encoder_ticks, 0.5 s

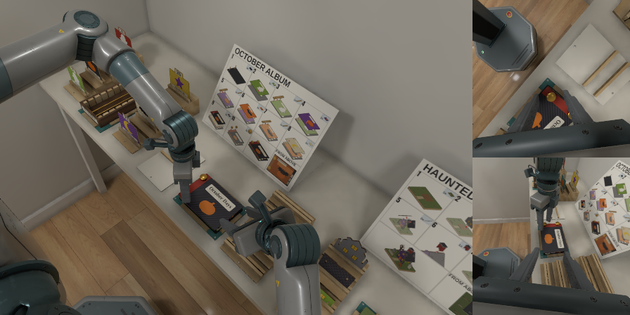R joints 25 46 -22 129 -100 80 -21, 491 -162 180, 18 66 -73, 96 -27 0, 60. L joints 84 23 -110 110 -103 72 -130, 508 59 47, 0 0 -100, 65 76 0, 60. Torso joints 759. Base. Camera 170 -423 922, 47 41 -78, 70 -71 5
2332,2574,1799,3520,906,2962,1805,60,3004,2306,802,3297,875,2864,566,60,759,0,0,2048

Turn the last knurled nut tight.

2332,2574,1799,3520,906,2962,1805,60,3049,2369,804,3442,765,2885,669,60,759,0,0,2048
